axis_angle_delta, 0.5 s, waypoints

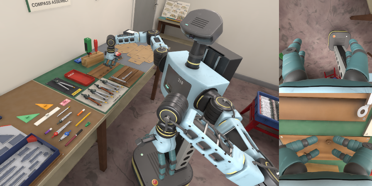R 274 -617 35, 0 -1 -100, 75 67 -1, 30, tips 19 -23 109, 19 23 109, -19 23 109, -19 -23 109. L 369 289 224, 0 0 -100, 0 -100 0, 112, tips 19 66 131, 19 -66 131, -19 -66 131, -19 66 131. Base. Camera 597 520 731, -37 -69 -62, -91 39 11

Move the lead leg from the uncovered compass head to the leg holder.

right position: 5.6 22.0 -0.1; rotation: 0.16 0.03 0.99 4.0; gripper: 3.0; thumb: 0.0 0.0 0.0; index: 0.0 0.0 0.0; middle: 0.0 0.0 0.0; ring: 0.0 0.0 0.0
left position: 0.0 0.0 0.0; rotation: -0.37 -0.93 -0.06 0.1; index: 0.0 0.0 0.0
base: 0.0 0.0 0.0
